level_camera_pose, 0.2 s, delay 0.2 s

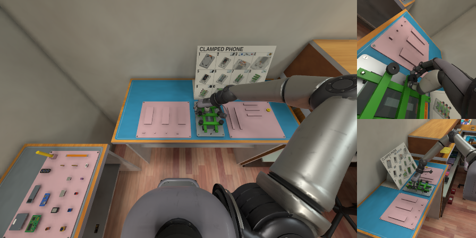R 121 546 366, 0 100 0, -95 0 32, 16, tips 11 25 104, 22 52 105, 4 55 105, -8 36 47. Base. Head 0 59. Camera 602, 0 86 52, 100 0 0
R530637342500600500405500532016t500500500i500500500m500500500r500500500 B500500500 E500500

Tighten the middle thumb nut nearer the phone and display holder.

R530636342500600501414500551002t507527488i496484494m500484493
